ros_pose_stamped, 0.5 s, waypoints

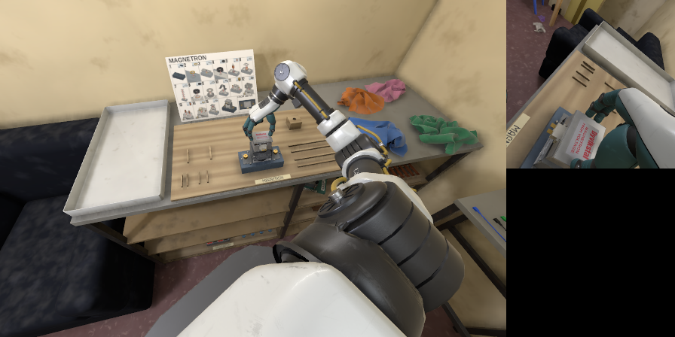R 432 -422 176, -6 2 -100, 47 88 -1, 59, tips 16 11 125, 24 85 125, 6 86 125, -10 43 56, -22 42 51. Base. Head -41 53. Camera 48 -54 677, 45 -39 -80, -65 -76 0
pose: {position: {x: 0.4320, y: -0.4224, z: 0.1762}, orientation: {x: -0.241, y: -0.970, z: -0.002, w: 0.029}}
gripper: {position: 0.0590}
thumb: {thumb_x: 0.0158, thumb_y: 0.0114, thumb_z: 0.1247}
index: {index_x: 0.0237, index_y: 0.0852, index_z: 0.1255}
middle: {middle_x: 0.0064, middle_y: 0.0856, middle_z: 0.1248}
ring: {ring_x: -0.0103, ring_y: 0.0427, ring_z: 0.0558}
little: {little_x: -0.0220, little_y: 0.0421, little_z: 0.0507}
base: {forward: 0.0000, left: 0.0000, turn_left: 0.000}
head: {pan: -0.710, tilt: 0.926}

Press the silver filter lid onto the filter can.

pose: {position: {x: 0.4332, y: -0.4235, z: 0.1742}, orientation: {x: -0.236, y: -0.969, z: 0.002, w: 0.068}}
gripper: {position: 0.0440}
thumb: {thumb_x: 0.0167, thumb_y: 0.0265, thumb_z: 0.1229}
index: {index_x: 0.0233, index_y: 0.0772, index_z: 0.1252}
middle: {middle_x: 0.0062, middle_y: 0.0794, middle_z: 0.1241}
ring: {ring_x: -0.0106, ring_y: 0.0422, ring_z: 0.0556}
little: {little_x: -0.0215, little_y: 0.0421, little_z: 0.0506}
base: {forward: -0.0001, left: 0.0000, turn_left: 0.000}
head: {pan: -0.709, tilt: 0.926}
